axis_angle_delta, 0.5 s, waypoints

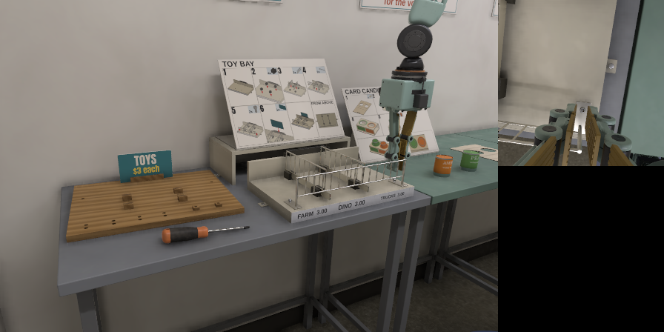R 349 -338 93, 0 0 -100, -100 -1 0, 15. Base. Camera 1182 393 411, -41 -86 -31, -90 43 0

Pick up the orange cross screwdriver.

position: 7.6 0.2 7.4; rotation: 0.00 0.02 1.00 11.1; gripper: 6.0
base: 0.0 0.0 0.0
